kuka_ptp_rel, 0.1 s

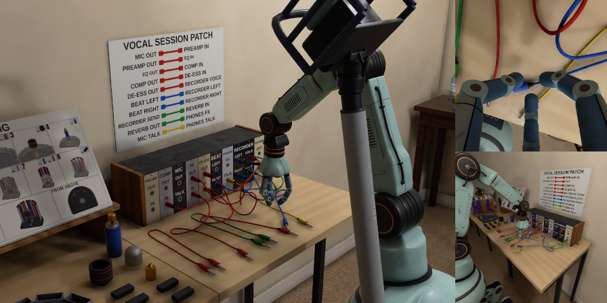R joints 4 3 118 1 47 87, 373 -28 71, 0 0 -100, -4 -100 0, 23, tips 0 -19 147, 17 10 147, -17 10 147. Torso joints 131. Base. Camera -597 1187 782, 65 -68 -33, -72 -69 0

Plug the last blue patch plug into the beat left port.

PTP_REL {A1 0.19, A2 0.21, A3 1.18, A4 -0.56, A5 -1.46, A6 6.93}
GRIP(23.1)
